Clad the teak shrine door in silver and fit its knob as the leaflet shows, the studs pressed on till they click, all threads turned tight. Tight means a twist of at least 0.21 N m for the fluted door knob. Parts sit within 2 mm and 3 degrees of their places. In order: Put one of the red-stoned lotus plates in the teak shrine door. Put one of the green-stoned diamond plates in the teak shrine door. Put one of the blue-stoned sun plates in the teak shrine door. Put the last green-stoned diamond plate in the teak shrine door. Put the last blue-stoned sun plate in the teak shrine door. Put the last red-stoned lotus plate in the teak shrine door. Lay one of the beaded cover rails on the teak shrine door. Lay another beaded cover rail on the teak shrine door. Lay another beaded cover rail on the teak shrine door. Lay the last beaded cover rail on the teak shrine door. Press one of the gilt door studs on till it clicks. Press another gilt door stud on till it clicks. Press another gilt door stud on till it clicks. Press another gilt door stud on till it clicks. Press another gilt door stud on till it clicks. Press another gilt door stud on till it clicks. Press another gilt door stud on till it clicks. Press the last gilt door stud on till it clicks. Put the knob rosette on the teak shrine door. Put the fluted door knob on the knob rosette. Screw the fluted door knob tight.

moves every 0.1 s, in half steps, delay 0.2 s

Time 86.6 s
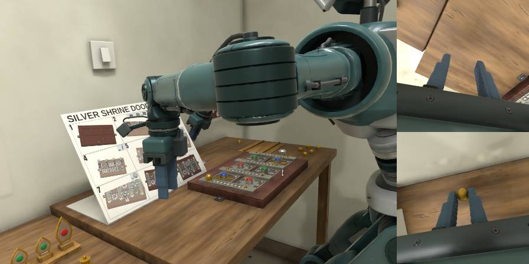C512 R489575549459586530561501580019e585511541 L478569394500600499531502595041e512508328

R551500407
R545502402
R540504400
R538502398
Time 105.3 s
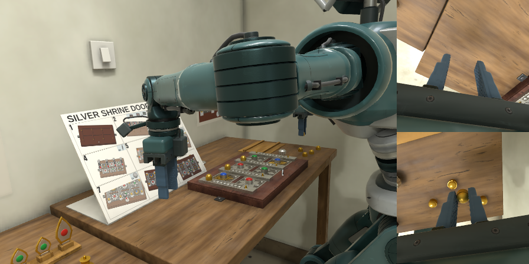C512 R601576548499600500561500580019e673509544 L478569394500600498531502595041e512508328

R413500447e400488541 Le500496500
R411500448e393492533
R411500448e395496526
R411498448e392496516
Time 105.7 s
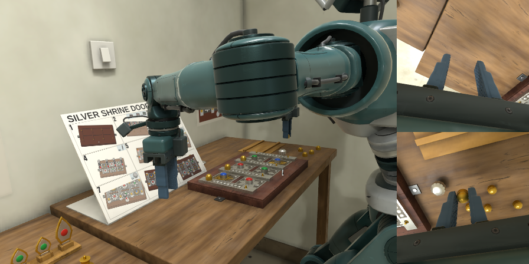C512 R584577537500600500561500580019e656507552 L478569394500600498531502595041e512507328

R413500447e389500507
R413502449e395500499
R418508452e401502492
R444516467
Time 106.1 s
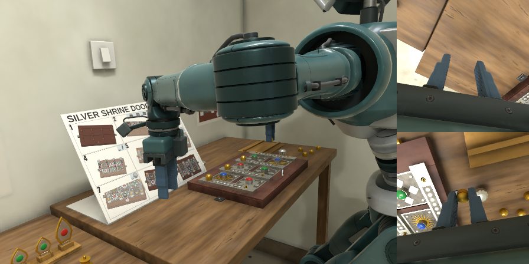C512 R562577524500600499561501579019e625507556 L478569394500600498531502595041e512508328

R472522483
R490516495
hold
hold
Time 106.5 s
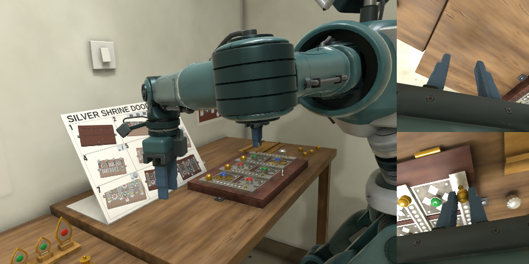C512 R551580518500600499561501579019e615508554 L478569394500600498531502595041e512507328

hold
hold
hold
R501500502
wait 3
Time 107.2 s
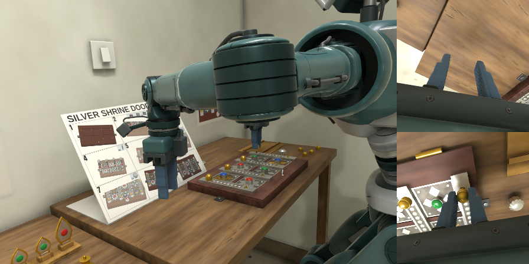C512 R551580518500600499561501580019e615508554 L478569394500600498531502595041e512507328

R500506500
R500514500
R500518500
R500518500
R500518500
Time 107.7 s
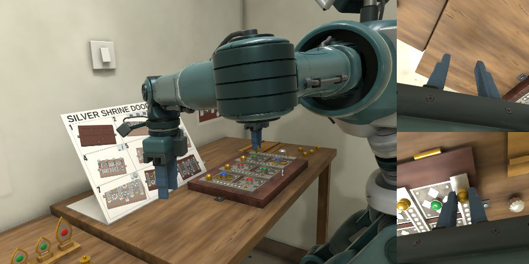C512 R551582518500600499561501579019e615510554 L478569394500600498531502595041e512507328

R500518500
R500518500
R500522500
hold
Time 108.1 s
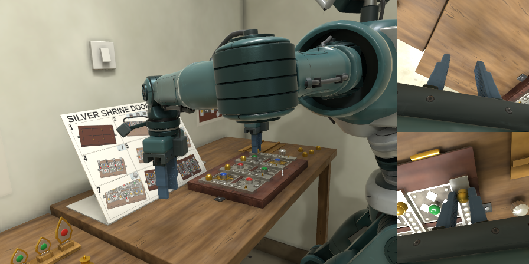C512 R551585518499600499561501579019e615511554 L478569394500600499531501595041e512507328

hold
R501508502
R501496502
R500494500
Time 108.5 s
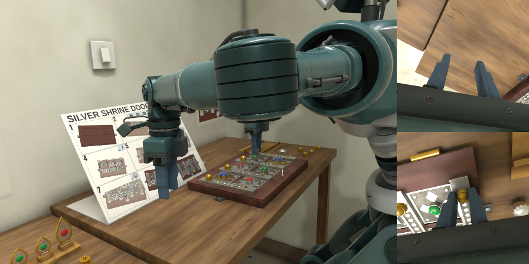C512 R551585518499600499561501579019e615511554 L478569394500600499531501595041e512507328

hold
hold
hold
R500494500500500500512
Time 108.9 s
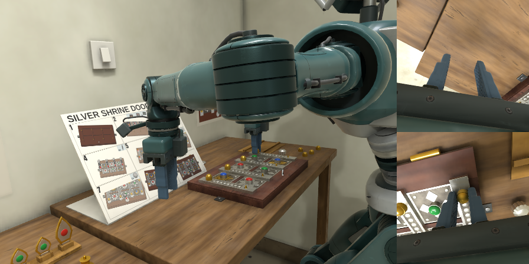C512 R551585518500600499561501579019e615511554 L478569394500600498531502595041e512507328

hold
hold
hold
R501498502
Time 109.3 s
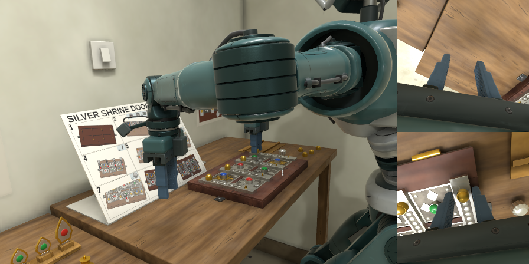C512 R551584518499600499561501579031e615510554 L478569394500600499531502595041e512507328

R501482502
R505466503500500500504
R529468514
R557478529
R579488541
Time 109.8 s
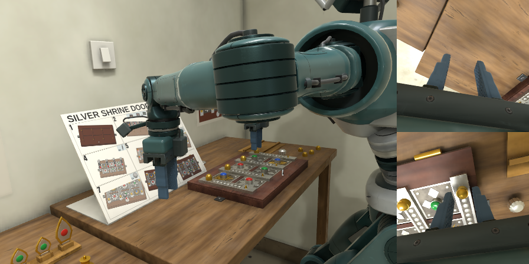C512 R552579519499600499561501580035e619508555 L478569394500600498531502595041e512507328

R592496549
R595500552
R595500550
R597502550
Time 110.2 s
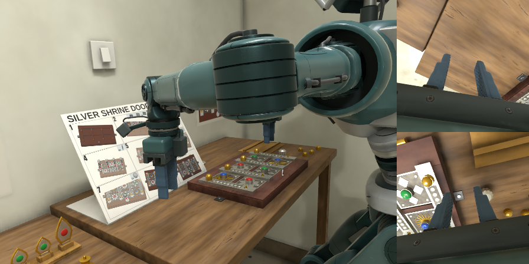C512 R570577528499600499561501579035e643508555 L478569394500600499531501595041e512507328

R597502550
R594506549
R587512545
R560522532499502498500
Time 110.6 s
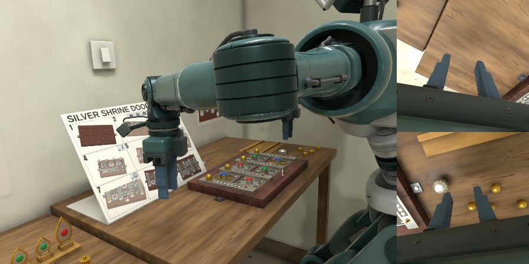C512 R589577538499600499561501580035e663508549 L478569394500600499531501595041e512507328

R528528517
R509520508
hold
hold
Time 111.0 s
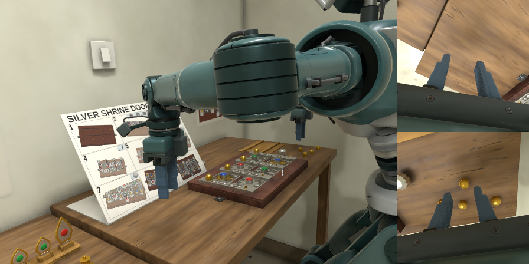C512 R603582545499600499561501579035e676509542 L478569394500600498531502595041e512507328

hold
hold
hold
R501510498
R501524498
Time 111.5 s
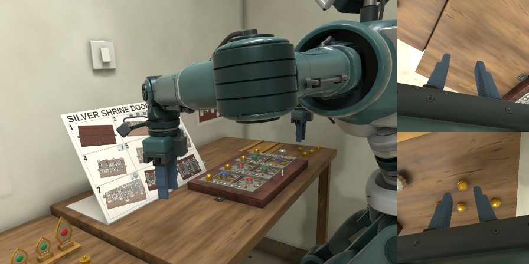C512 R603582545499600499561501579035e676509542 L478569394500600498531502595041e512507328

R500540500
R500548500
R500538500
R500524500
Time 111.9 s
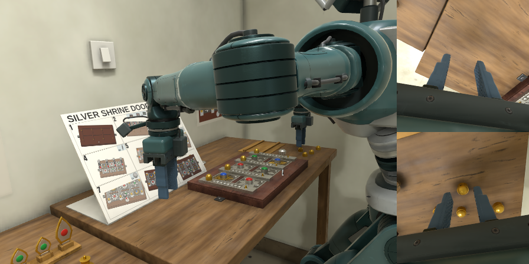C512 R603589545500600499561501579035e675509543 L478569394500600498531502595041e512507328

R500512500501498502500
hold
R500500500500500500500
R500498500500500500465
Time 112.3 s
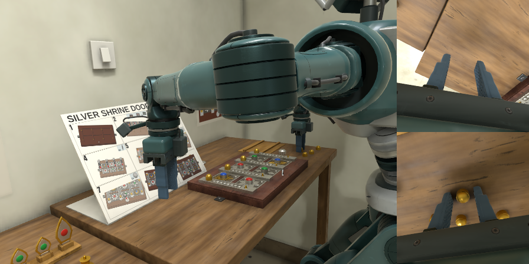C512 R603593545499600499561501579035e673510544 L478569394500600498531502595041e512507328

R498500501500500500500
hold
R500500500
hold
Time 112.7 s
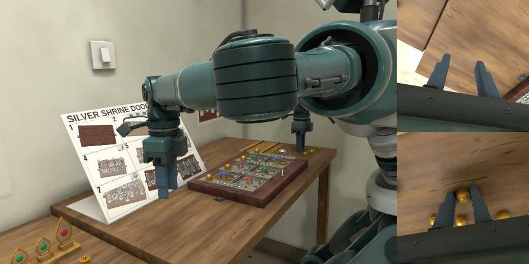C512 R603593545499600499561501579019e673510544 L478569394500600498531502595041e512507328

hold
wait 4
R500496500
R500480500
R499458496
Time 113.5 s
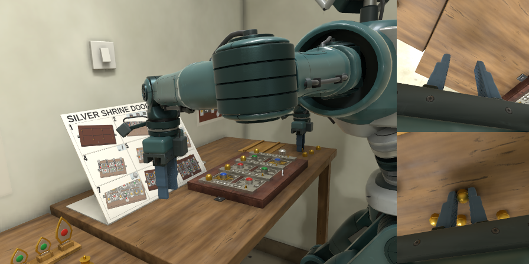C512 R603593545499600499561501579019e673510544 L478569394500600498531502595041e512507328

R488434483
R478424463
R462446438
R448474420
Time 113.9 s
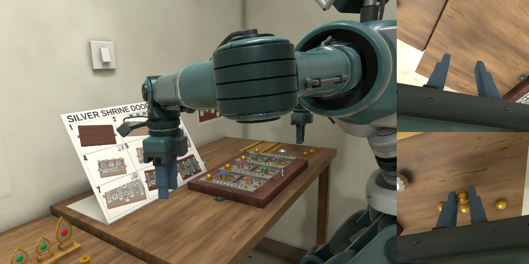C512 R600580541499600500561501579019e674509543 L478569394500600498531502595041e512507328

R441492411e413494543 Le500502500
R443498409e398492544
R441498409e383494536
R443500409e374498526
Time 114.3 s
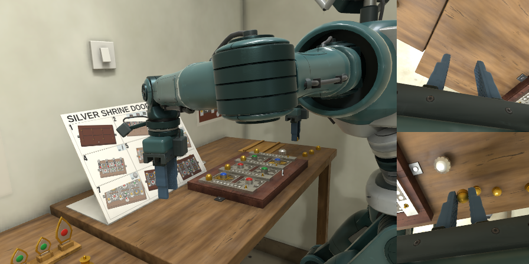C512 R590576525499600499561501579019e662508549 L478569394499600498531502595041e512507328

R443500409e367500516
R441500409e363502502
R440502407e360504488
R442502407
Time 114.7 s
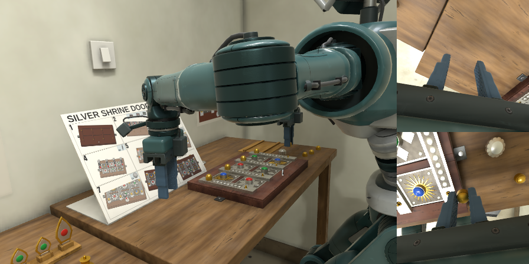C512 R575576502500600499561501579019e626507556 L478569394499600498531502595041e512508328

R443502409
R446506414
R460516439
R477522467
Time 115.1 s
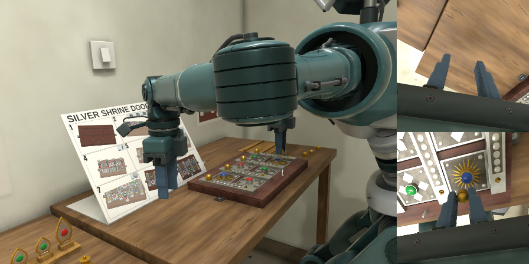C512 R564577484501600499561501579019e604509551 L478569394500600498531502595041e512508328

R492516488
hold
R500500500
hold
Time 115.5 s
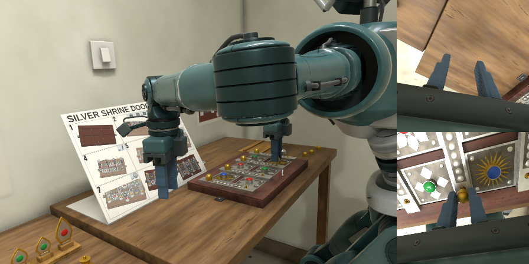C512 R560580478500600498561501579019e592513545 L478569394500600498531502595041e512508328

hold
R500506500
R499514502
R499516502
R500518500
R500518500
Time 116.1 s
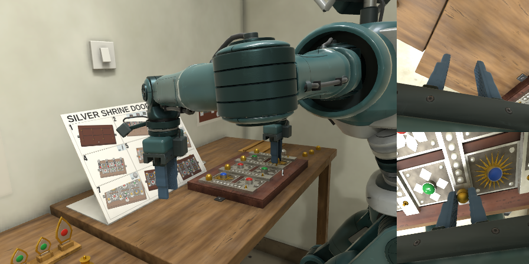C512 R559582478500600498561501579019e592513545 L478569394500600498531502595041e512508328

R500516500
R498518501
R498522501
hold
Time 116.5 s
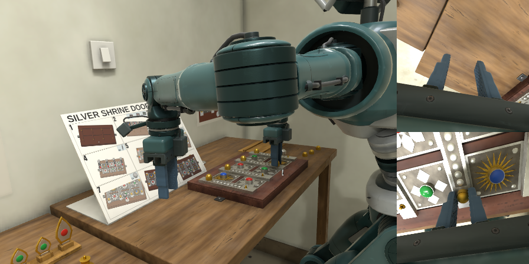C512 R560585478500600498561501579019e592515545 L478569394500600499531502595041e512508328

R500516500
R500504500
R500494500
R500492500
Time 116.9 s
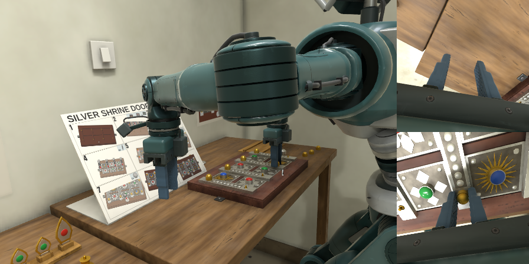C512 R559585478500600498561501580019e592515545 L478569394500600498531502595041e512508328

hold
hold
hold
R500490500500500500512
hold
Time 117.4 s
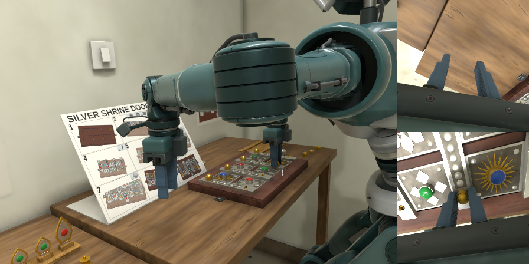C512 R559585478500600498561501579019e592515545 L478569394500600498531502595041e512508328

hold
hold
R500500500
R500486500
R503470503500500500504
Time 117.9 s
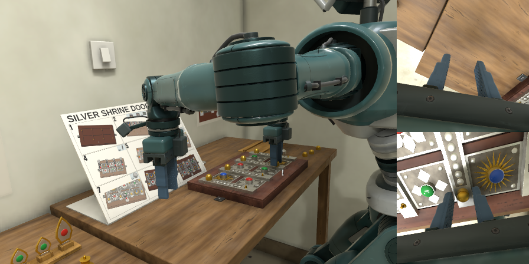C512 R559584478500600498561501579031e592515545 L478569394500600498531502595041e512508328

R517468522
R534476542499498498500
R550486560497496497500
R562496573496494495500e611484541
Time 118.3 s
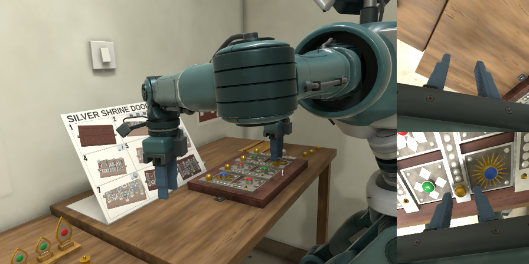C512 R562578481500600498561501580035e599511549 L478569394500600499531502595041e512508328

R566500578495492491500
R566500578497490490500
R566500578497490490500
R566500578495492491500
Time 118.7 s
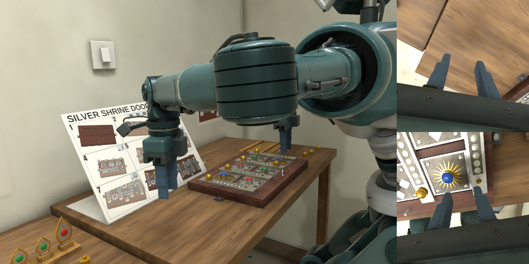C512 R575577497504600495556502583035e625508556 L478569394500600499531501595041e512508328

R566500578495492491500
R565502576497490490500
R563506575498492492500
R556510568496494493500
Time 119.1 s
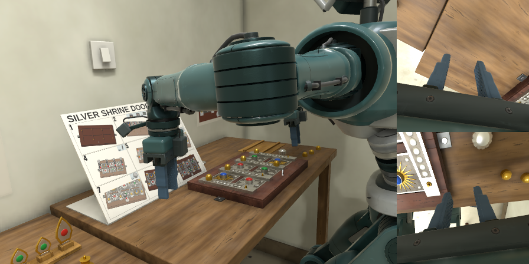C512 R590577514510599492550502586035e652508553 L478569394500600499531501595041e512508328

R539520547
R518526524501498498500
R505518509
R501506502
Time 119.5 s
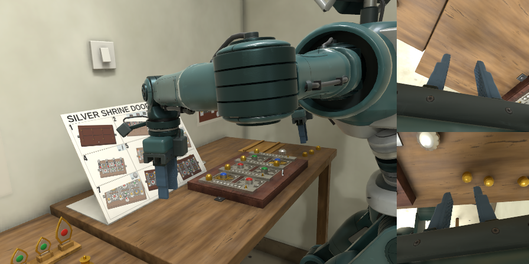C512 R601580527514599490547502588035e664509549 L478569394500600499531502595041e512508328

hold
hold
hold
R498510501
R501524502
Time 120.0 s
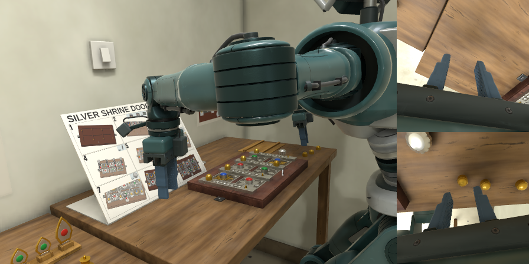C512 R601582527515599491547501588035e664510549 L478569394500600498531502595041e512508328

R501538502500498500500
R500546500
R500540500
R500526500e489498505
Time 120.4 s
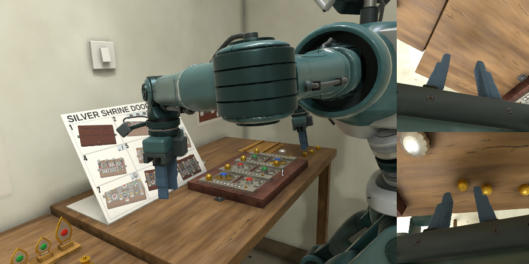C512 R601587528515599491546501589035e663511549 L478569394500600498531502595041e512508328

Re494496502
hold
R500500500
R500502500500500500465
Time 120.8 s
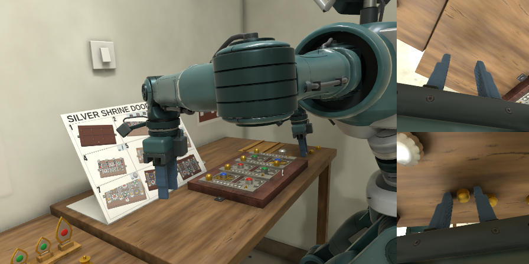C512 R601593528515599491546501589035e661511550 L478569394500600499531502595041e512508328

hold
hold
hold
hold
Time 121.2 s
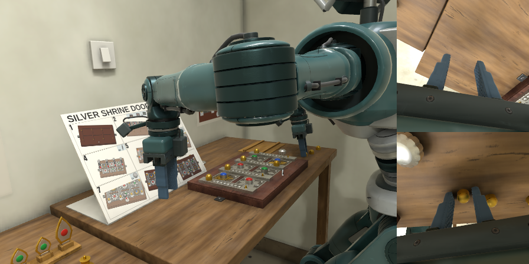C512 R601593528515599491546501589021e661511550 L478569394500600498531502595041e512508328

hold
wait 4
R500496500
R500482500
R499462498
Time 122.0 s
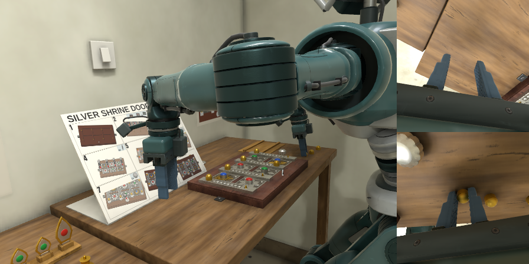C512 R601593528515599491546501589019e661511550 L478569394500600498531502595041e512508328

R490440488
R478426475
R459442456
R446466439
